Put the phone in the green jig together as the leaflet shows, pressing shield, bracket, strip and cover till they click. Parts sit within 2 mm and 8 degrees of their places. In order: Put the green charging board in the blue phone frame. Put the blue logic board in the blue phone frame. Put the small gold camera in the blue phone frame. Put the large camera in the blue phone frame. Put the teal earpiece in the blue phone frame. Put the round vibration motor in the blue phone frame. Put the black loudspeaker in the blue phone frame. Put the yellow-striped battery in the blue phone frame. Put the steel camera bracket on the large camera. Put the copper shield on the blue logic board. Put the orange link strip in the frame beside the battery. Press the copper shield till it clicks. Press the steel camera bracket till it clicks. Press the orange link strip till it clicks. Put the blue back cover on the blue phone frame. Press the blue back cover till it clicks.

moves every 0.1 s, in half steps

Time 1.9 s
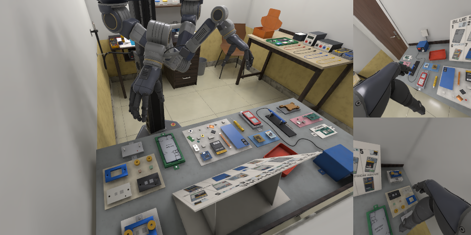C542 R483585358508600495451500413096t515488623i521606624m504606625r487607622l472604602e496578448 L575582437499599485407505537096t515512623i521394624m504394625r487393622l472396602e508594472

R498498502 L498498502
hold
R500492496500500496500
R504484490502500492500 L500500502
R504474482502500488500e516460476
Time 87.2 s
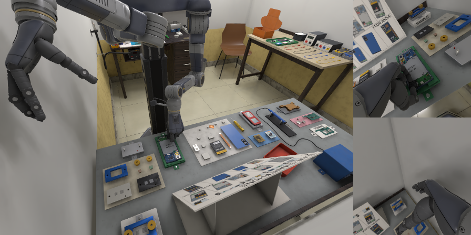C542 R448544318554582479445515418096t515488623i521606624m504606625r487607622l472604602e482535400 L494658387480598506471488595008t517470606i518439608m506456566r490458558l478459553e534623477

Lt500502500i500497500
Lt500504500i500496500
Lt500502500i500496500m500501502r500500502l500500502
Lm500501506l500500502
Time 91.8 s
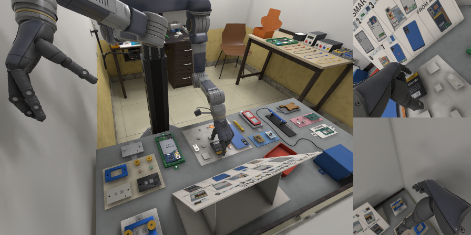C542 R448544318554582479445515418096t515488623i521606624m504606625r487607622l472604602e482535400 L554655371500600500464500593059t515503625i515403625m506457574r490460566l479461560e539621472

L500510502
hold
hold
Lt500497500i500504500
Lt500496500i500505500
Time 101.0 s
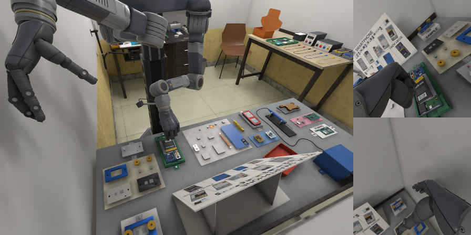C542 R448544318554582479445515418096t515488623i521606624m504606625r487607622l472604602e482535400 L493645376508599488466514593000t522456581i517453624m506456575r490460566l478461560e530620465

L492518540466502494500t499500499
L494532532470502494500
L496536520478500496500
L498530510488500498500
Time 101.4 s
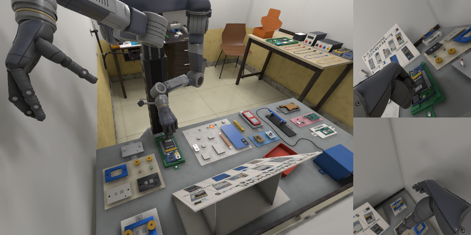C542 R448544318554582479445515418096t515488623i521606624m504606625r487607622l472604602e482535400 L492650382513593467467536588000t521456580i517453624m506456575r490460566l478461560e532623478

L500520504
L500512502
L500506502
L500502502
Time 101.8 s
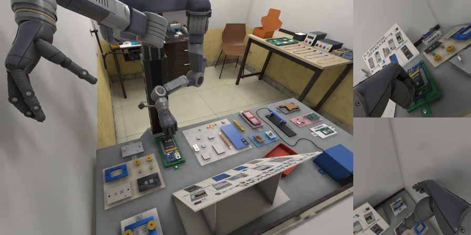C542 R448544318554582479445515418096t515488623i521606624m504606625r487607622l472604602e482535400 L492654382513593465468537587000t521456580i517453624m506456575r490460566l478461560e532623480

hold
hold
L502500502
L504500502
L506500504
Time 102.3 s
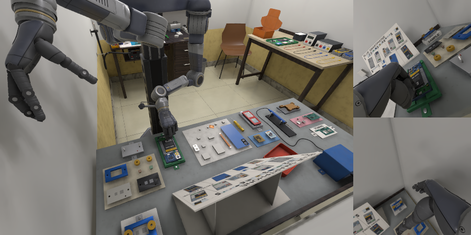C542 R448544318554582479445515418096t515488623i521606624m504606625r487607622l472604602e482535400 L492654382513593465468537587000t521456580i517453624m506456575r490460566l478461560e532623480

Li500498501
L502502502
L502504502
L500504502
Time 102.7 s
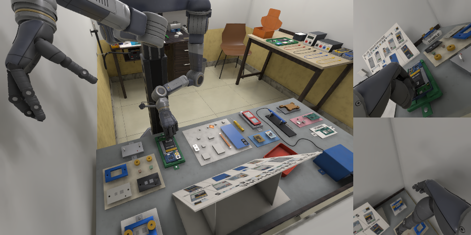C542 R448544318554582479445515418096t515488623i521606624m504606625r487607622l472604602e482535400 L493654382513593465468537587000t521456580i517452625m506456575r490460566l478461560e532623480

hold
L500500502
L502498502
L502494500
L500488500i499500500
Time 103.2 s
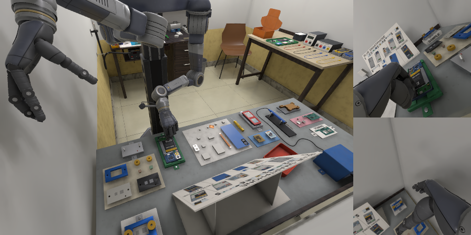C542 R448544318554582479445515418096t515488623i521606624m504606625r487607622l472604602e482535400 L493654382513593465468537587000t521456580i517451625m506456575r490460566l478461560e532623480

L500480502
L500474504i500501500
L500470502
L500470502
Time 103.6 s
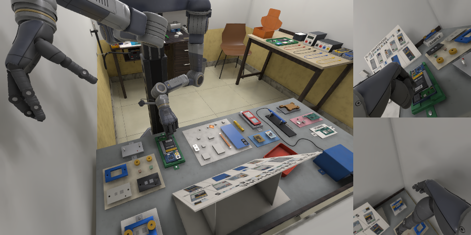C542 R448544318554582479445515418096t515488623i521606624m504606625r487607622l472604602e482535400 L493649382513593465468537587000t521456580i517452625m506456575r490460566l478461560e532623480

L500482502
L500494502
hold
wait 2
Lt499500507i499491502
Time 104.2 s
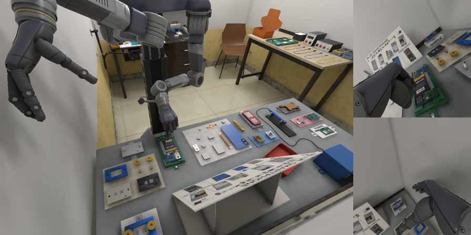C542 R448544318554582479445515418096t515488623i521606624m504606625r487607622l472604602e482535400 L493646382513593465468537587000t521456580i517452625m506456575r490460566l478461560e532623479

Lt498507528i498478504
Lt495531543i497458503
Lt495553535i499451498l501500500
Lt496549517
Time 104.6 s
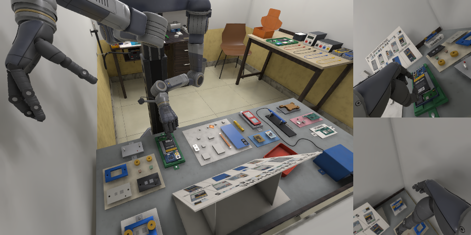C542 R448544318554582479445515418096t515488623i521606624m504606625r487607622l472604602e482535400 L493646382513593465468537587032t517481622i514413628m506456575r490460566l478461560e532623479

Lt499527502i501481496
Lt499510498
Lt500504499i500497499
hold
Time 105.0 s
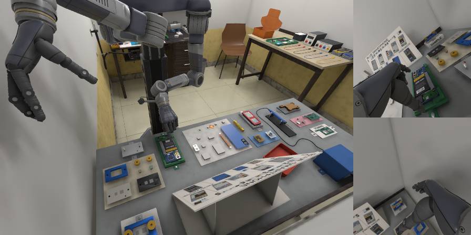C542 R448544318554582479445515418096t515488623i521606624m504606625r487607622l472604602e482535400 L493646382513593465468537587071t515511623i515394624m506456575r490460566l479461560e532623479

hold
L502492500500502504500t500493501i500512502
L506484500502504508500t500487501
L514480498504504512500t500486501i500512501
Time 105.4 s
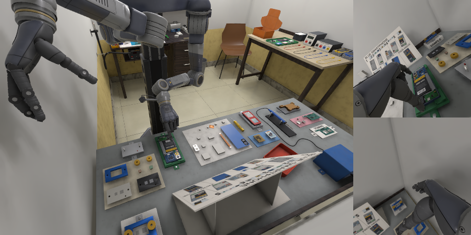C542 R448544318554582479445515418096t515488623i521606624m504606625r487607622l472604602e482535400 L494644382508594466468535588059t515504624i515405626m506456575r490460566l479461560e532623480

L520476496504504516500i500511492
L530476494500504516500t500495499i500511488
L542480490498504516500t500499497i501512483
L554486487494504514500t500495493i501509488
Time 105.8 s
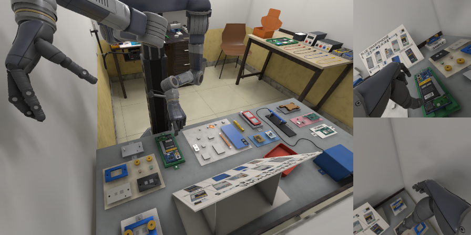C542 R448544318554582479445515418096t515488623i521606624m504606625r487607622l472604602e482535400 L501640379496594466466531589043t516496624i516421611m506456575r490460566l479461560e533624485

L560490485492502510500t500490486i500503494
L562498485494498504500t500489484i500503499
L562508483496496498500t500490488i500502500
L558516481504496492500t499501503i500505499m500500499r500500499l500499499
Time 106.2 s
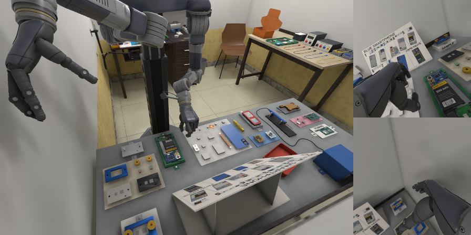C542 R448544318554582479445515418096t515488623i521606624m504606625r487607622l472604602e482535400 L515641375495593463465533588028t516483608i516425608m506456575r490460566l479461560e533624490

L554522483514496490500t500503502i500501500r500499500l500499500
L548526485520498492500t500500498
L538528486522498494500t500494493i500501499m500500499r500500499l501500499
L530532488522498496500t500497496i500499500m500500501r500501500l501500500
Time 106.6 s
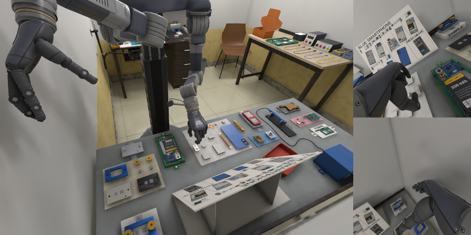C542 R448544318554582479445515418096t515488623i521606624m504606625r487607622l472604602e482535400 L525647372500597478465521591026t516482607i516427607m506456574r490460565l479461559e533624483

L522534490522498498500t500501500m500500501
L516534492520498498500t501500500r500500501l500500501
L510530496518500500500
L506526498516500500500t500498499
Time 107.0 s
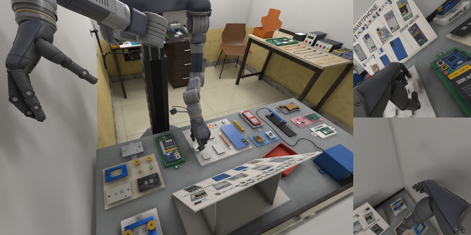C542 R448544318554582479445515418096t515488623i521606624m504606625r487607622l472604602e482535400 L528655371501600493464507593026t517482607i516425608m506456575r490460566l479461560e535623475

L504520500512500500500
L500512500506500500500
L500508502
L500504502500500500500
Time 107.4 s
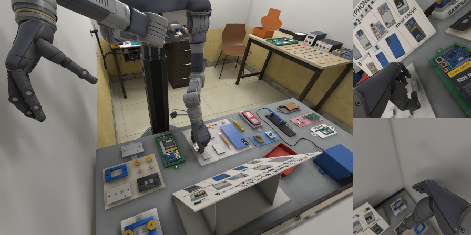C542 R448544318554582479445515418096t515488623i521606624m504606625r487607622l472604602e482535400 L528658371501600497464503593026t516481607i516425608m506456575r490460566l479461560e535622473

hold
hold
L500504500
L500510500500498500500
L500508500
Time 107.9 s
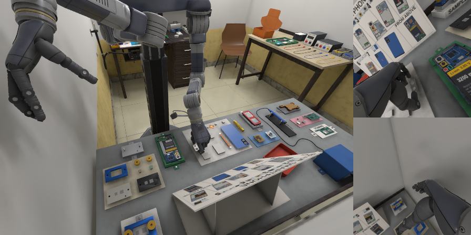C542 R448544318554582479445515418096t515488623i521606624m504606625r487607622l472604602e482535400 L528659371501600498464503593026t516481607i516425608m506456575r490460566l479461560e535622473

L498504502
L498502502
hold
L500500502
Lt501496500i501504500
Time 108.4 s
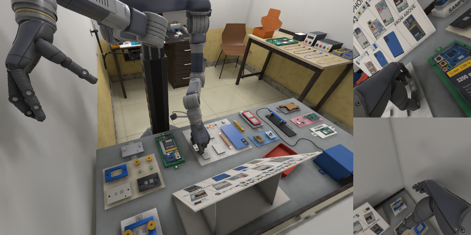C542 R448544318554582479445515418096t515488623i521606624m504606625r487607622l472604602e482535400 L528660371501600497463503593026t516481607i516425608m506456575r490460566l479461560e535622473

Li501505500
Li501505500
Lt500498500i500505500
Lt500502499i500501499m500500499
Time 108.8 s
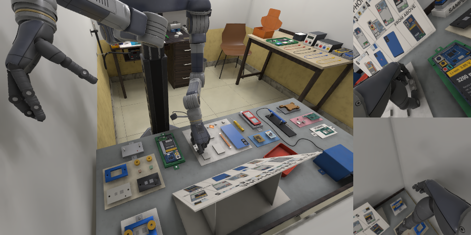C542 R448544318554582479445515418096t515488623i521606624m504606625r487607622l472604602e482535400 L528660371501600497463503593020t517478607i517429608m506456575r490460566l479461560e535622473

Lt500499499i500503498m500500497r500500497l500500498
hold
L500494502t500496499i500504499m500500497r500500497l501500497
L500488502m500500497r500500497l501499497
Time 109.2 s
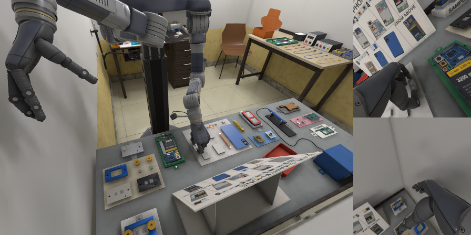C542 R448544318554582479445515418096t515488623i521606624m504606625r487607622l472604602e482535400 L528659371501600498463502593020t517478606i517430607m506456571r490460563l479461557e535622473

L500484502m500500497r500500497
L500482502500500500500i501505499m500500497r500500497l500500498
Lm500500497r500500497l500500498
hold
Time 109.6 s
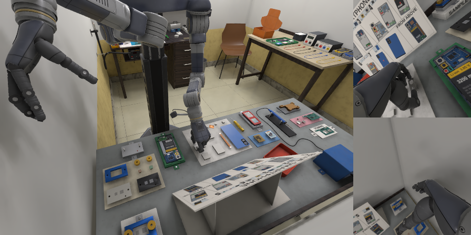C542 R448544318554582479445515418096t515488623i521606624m504606625r487607622l472604602e482535400 L528657371501600498463502593019t517477606i517430608m506456567r490460560l479460554e535622472

L500498500m500500497r500499498l500499498
hold
L500496502498500500500
L498490504490500500500m500499499r499499499
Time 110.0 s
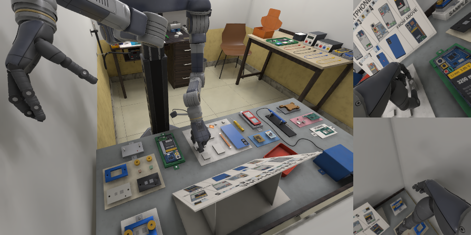C542 R448544318554582479445515418096t515488623i521606624m504606625r487607622l472604602e482535400 L528656370501600496463504593019t517477606i517430608m506456565r490459558l478459553e535622472

L494480502480500502500
L482476498472502504500
L468476492466502504500
L450480481468502506500
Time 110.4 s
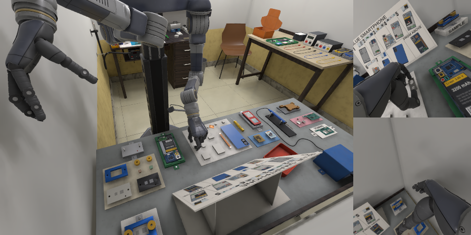C542 R448544318554582479445515418096t515488623i521606624m504606625r487607622l472604602e482535400 L523651368498597474464523590020t517477606i517430608m506455564r490459558l478459553e534623480

L436486471474502506500
L432498465496502504500
L436508463518502504500
L450518469530504504500
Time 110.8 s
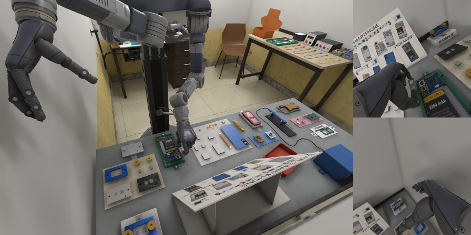C542 R448544318554582479445515418096t515488623i521606624m504606625r487607622l472604602e482535400 L510651361495596474464523591020t517477606i517430608m506455564r490459558l478459553e533621471

L466526482530504502500
L484522492520502502500
L494516500510502502500
hold
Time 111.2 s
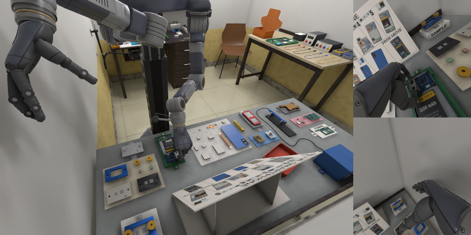C542 R448544318554582479445515418096t515488623i521606624m504606625r487607622l472604602e482535400 L505657359493599490466507594020t517477606i517430608m506455564r490459558l478459553e532618460

L500500502
L502498500500500500500
hold
L500500502t499499500r500499500
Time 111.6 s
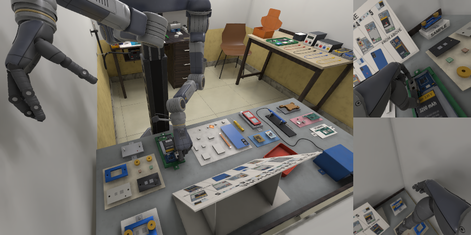C542 R448544318554582479445515418096t515488623i521606624m504606625r487607622l472604602e482535400 L505657358492599490466507594020t517477606i517430608m506455564r490459558l478459553e532618460

Lt499500500i500504498m500500501
L500502504m500501502r500500501l500500501
Li500503499m500501503r500500502
L500502502500500502500t500500499i500502499m500500502
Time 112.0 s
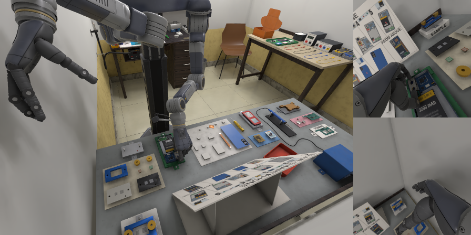C542 R448544318554582479445515418096t515488623i521606624m504606625r487607622l472604602e482535400 L505657359492599490466507594020t516478607i517431607m506456567r490458559l478459554e532618460

Lt500499500i500501500m500499499r500500499
Lt500501500i500499500l500500499
Lt500502500i500497500
Lt499504500i499496500m500500499
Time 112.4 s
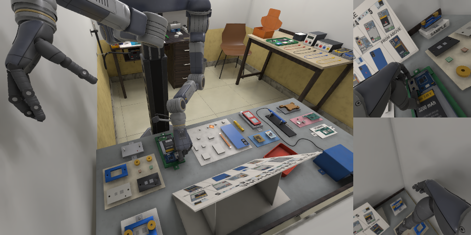C542 R448544318554582479445515418096t515488623i521606624m504606625r487607622l472604602e482535400 L505658358492599490466506594022t517479607i517430607m506455565r490459558l478459553e532618460

Li499496500
Lt499503500
hold
L502498502t500502500
L502492502
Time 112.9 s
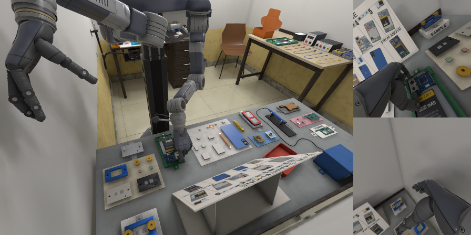C542 R448544318554582479445515418096t515488623i521606624m504606625r487607622l472604602e482535400 L505657358492599490466506594027t516483607i516426607m506455565r490459558l478459553e532618460

L500486502t501500500i500499500m500500502r500500501l501500501
L500484502t501498500m500501505r500502503l501501504
L500486502m500500506l500501503
Lm500500506r500501505l500500503
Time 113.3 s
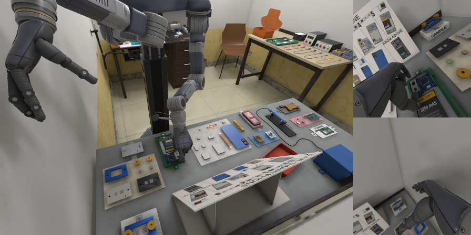C542 R448544318554582479445515418096t515488623i521606624m504606625r487607622l472604602e482535400 L505655358492599490466506594027t516482607i516426607m506456568r490460560l478460555e532618460

Lm500500504r500500504l500500502
Lm500501503
L500498502r500500502l500500502
L500496504498502500500t500496500i500504500r500500502l501501502
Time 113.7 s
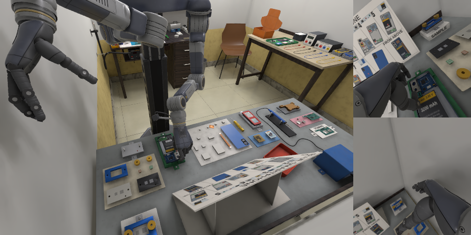C542 R448544318554582479445515418096t515488623i521606624m504606625r487607622l472604602e482535400 L505655358492599490466506594026t517481607i516425607m506457574r490460564l478460558e532618460

L504486508492506498500t500495500i500505500m500500501
L514478516486510498500
L528474534480514496500i500504500
L543476550474518494500i500503500
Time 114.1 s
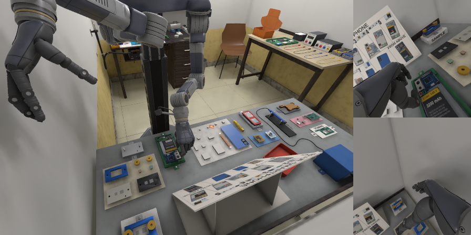C542 R448544318554582479445515418096t515488623i521606624m504606625r487607622l472604602e482535400 L508650362493598481473516595018t517477607i517431608m506457574r490460566l479461559e534621469

L557480567474518492500t500498500
L569484577476516490500t500501500i500501500
L573488579480516486500t500498499i500503499m500500499r500499499l500500499
L575494579488514486500t500500499i500501500m499500500r500499500l500500501
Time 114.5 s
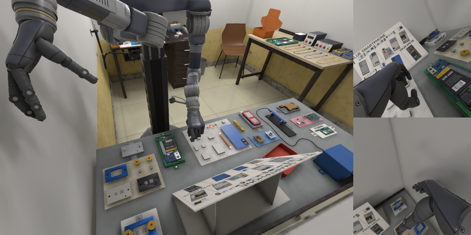C542 R448544318554582479445515418096t515488623i521606624m504606625r487607622l472604602e482535400 L523647377497593465488535593016t517476607i517433607m506457574r490460566l479461559e531624496

L575502577498514486500t500497499i500503499m500500499r500499499l500500499
L575506575506516486500t501499500i500499500m500500501r500500501l500500501
L575510573516516488500
L573516571524518490500i500498501
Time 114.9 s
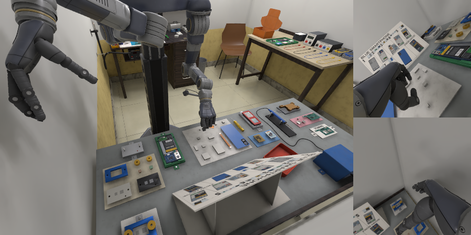C542 R448544318554582479445515418096t515488623i521606624m504606625r487607622l472604602e482535400 L540648394502595468502531595014t517474606i517434607m506457574r490460566l479461560e524621509

L565520563528520494500
L557526555530520498500
L544532540528520500500
L528534526524518502500
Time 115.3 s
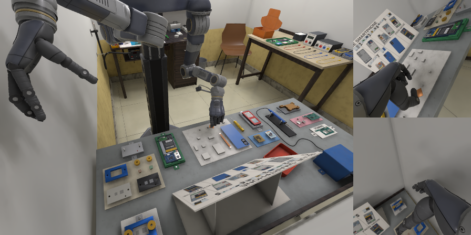C542 R448544318554582479445515418096t515488623i521606624m504606625r487607622l472604602e482535400 L552654407501599489517511598014t518474606i518433608m506457575r490460566l478461560e524622504

L514528514518512502500
L504518506510508500500
L500508502
hold
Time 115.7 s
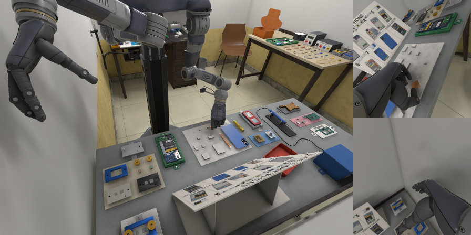C542 R448544318553582479445515418096t515488623i521606624m504606625r487607622l472604602e482535400 L554658409499600497524503597014t518474606i518433608m506457575r490460566l478461560e525623499

hold
hold
L500506500500498500500
L500512502
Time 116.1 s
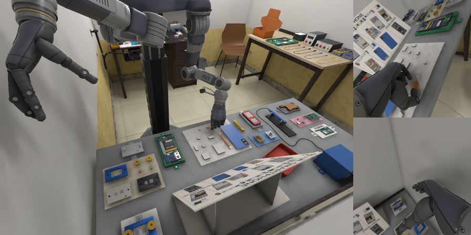C542 R448544318554582479445515418096t515488623i521606624m504606625r487607622l472604602e482535400 L554659408499600497523503597014t518474606i518433608m506457575r490460566l478461560e525623499

L498512502
L498510502
L498508502
L500506502
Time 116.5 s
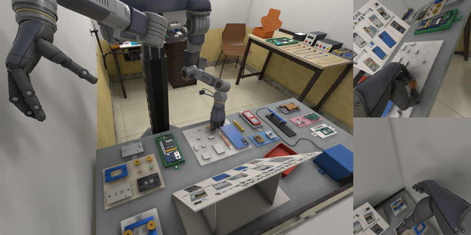C542 R448544318554582479445515418096t515488623i521606624m504606625r487607622l472604602e482535400 L554662409499600497523503597014t518474606i518433608m506457575r490460566l478461560e525623500

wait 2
Lt500496501i500504500
Li500505500
Lt500495500
Li501505500
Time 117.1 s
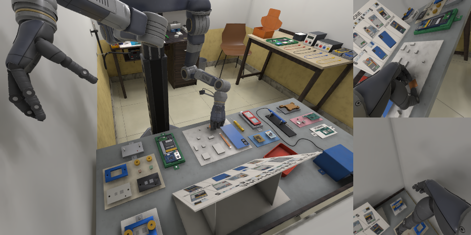C542 R448544318554582479445515418096t515488623i521606624m504606625r487607622l472604602e482535400 L554661409499600497523503597011t518472607i518436608m506457575r490460566l478461560e525623500

Li501505500
Lt500501500i500501500
Lt500498499i500502498m500500498r500500498l500500498
Lt500497498i500503498m500500497r500500497l501500497
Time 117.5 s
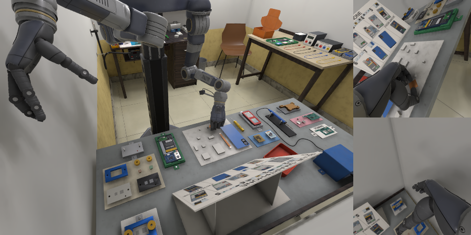C542 R448544318554582479445515418096t515488623i521606624m504606625r487607622l472604602e482535400 L554661408499600497523503597010t518472606i518438608m506457574r490460566l478461560e525623500

Lt500496499i501504499m500500497
L498498502m500500497r500500497l501499497
L498492500i501505498m500500497r500500497
L500486500
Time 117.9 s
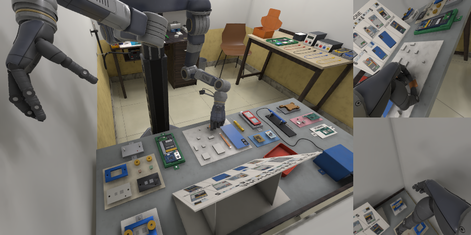C542 R448544318553582479445515418096t515488623i521606624m504606625r487607622l472604602e482535400 L554661409499600497523503597009t518471607i518438608m506457570r490460562l479460556e525623500

L500480502m500500497r500500497l500500498
L500480504
L500480502m500500497r500499497l500500498
hold
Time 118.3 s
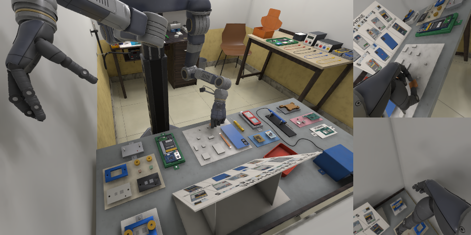C542 R448544318554582479445515418096t515488623i521606624m504606625r487607622l472604602e482535400 L554657409499600497523503597009t518471607i518438608m506456567r490460559l479460554e525623499

Lm500499497l500499498
hold
Lr499499499
L498496502500498500500
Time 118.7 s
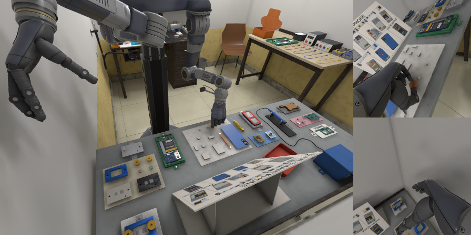C542 R448544318554582479445515418096t515488623i521606624m504606625r487607622l472604602e482535400 L554657409499600497522503597009t518471607i518438608m506455564r490458557l478459552e525623499

L494488500492494498500
L488480494484490496500
L474476482480486496500
L458474468476484498500
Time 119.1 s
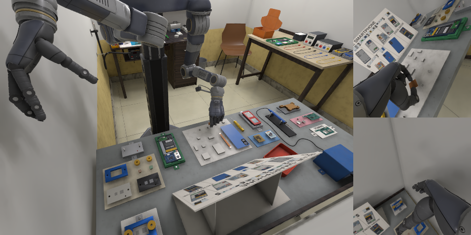C542 R448544318554582479445515418096t515488623i521606624m504606625r487607622l472604602e482535400 L550652405503599485514514598009t518471607i518438608m506455564r490458557l478459552e524622504

L442478453472482502500
L431482441472482504500
L427486437476486508500
L425490435480488510500
